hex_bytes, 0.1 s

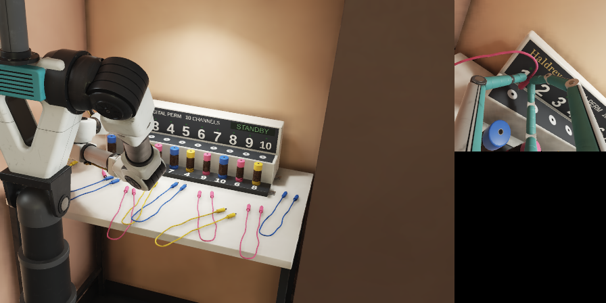R -346 719 1754, 29 21 93, 95 -17 -25, 4, tips 0 -14 198, 3 3 197, -5 5 198. Base. Camera 864, 3 43 90, 100 -8 0

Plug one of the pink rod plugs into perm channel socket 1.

7C57EF8118057FA80FEB3800800800800800800800800800800800800
